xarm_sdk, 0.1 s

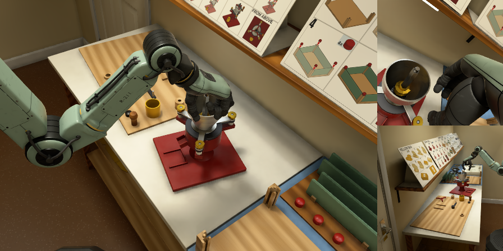R 454 -355 271, -1 -1 -100, 74 -67 0, 36, tips 19 28 148, 31 84 150, 8 84 149, -13 48 80. Base. Camera -153 -598 885, 63 31 -71, 46 -88 3
arm.set_servo_cartesian([454.0, -355.3, 270.9, -180.0, 0.7, 47.6])
arm.set_gripper_position(268)
arm.move_thumb(19.2, 28.5, 148.2)
arm.move_index(30.9, 83.9, 149.7)
arm.move_middle(8.3, 83.9, 149.5)
arm.move_ring(-13.4, 48.2, 79.7)
base.move(0.0, 0.0, 0.0)

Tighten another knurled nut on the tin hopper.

arm.set_servo_cartesian([444.7, -353.5, 248.3, -180.2, 0.2, 43.5])
arm.move_thumb(19.3, 28.3, 148.1)
arm.move_middle(8.3, 83.2, 149.5)
arm.move_ring(-13.4, 48.2, 79.8)
